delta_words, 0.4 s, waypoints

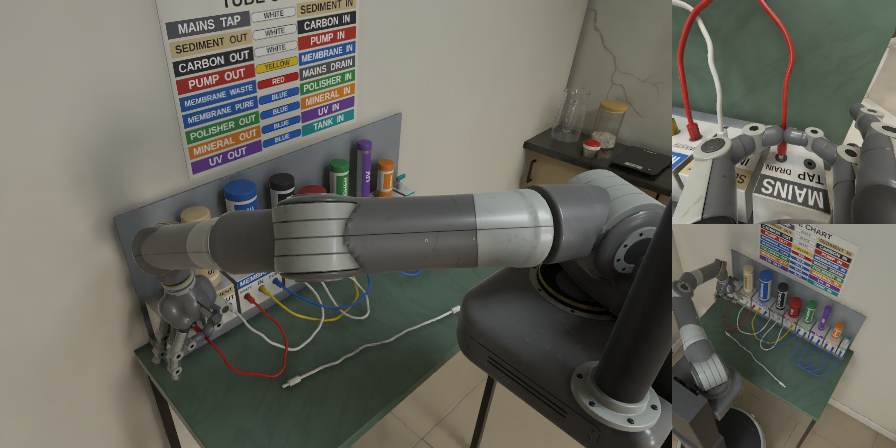R -287 780 750, 7 98 17, -69 18 -71, 0, tips 0 -12 159, 30 94 176, 0 9 160, -30 103 174. Base. Camera 1715, 0 55 84, 100 0 0

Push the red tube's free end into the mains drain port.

R left 10 up 2 away 11 tipaway 2 ccw 3 tipleft 3t500518488i500501501m500475482r500505497 B500500500
